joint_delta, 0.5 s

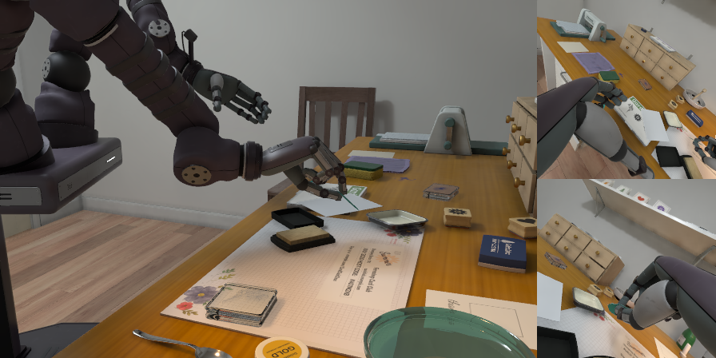R joints 45 44 36 119 -19 -54 -38, 706 -283 83, 74 6 -67, 66 9 75, 0, tips 16 36 140, 15 47 141, 7 36 73, -9 34 64, -22 33 57. L joints -43 17 -13 137 43 -34 35, 527 -1 195, 46 -71 -53, -78 -61 13, 114, tips 15 24 137, 21 -109 141, 4 -109 141, -13 -110 136, -28 -111 118. Torso joints 458. Camera 585 -1088 307, 0 97 -24, 100 0 -1

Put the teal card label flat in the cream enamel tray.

R299593458280783548339500t500504499i500496498m500500500r500500500l500500500 L500499500501500500500500
